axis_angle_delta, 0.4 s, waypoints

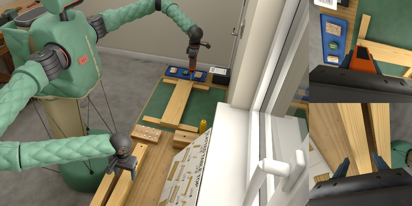R 581 -496 80, 0 0 -100, -100 0 0, 69. L 699 345 184, 1 1 -100, 1 -100 -1, 42. Base. Camera 903 -1049 1009, -24 73 -64, 95 32 0

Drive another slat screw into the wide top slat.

right position: 0.0 0.0 0.0
left position: 0.0 0.0 -1.0; rotation: -0.33 -0.49 -0.81 0.7; gripper: 3.2
base: 0.0 0.0 0.0
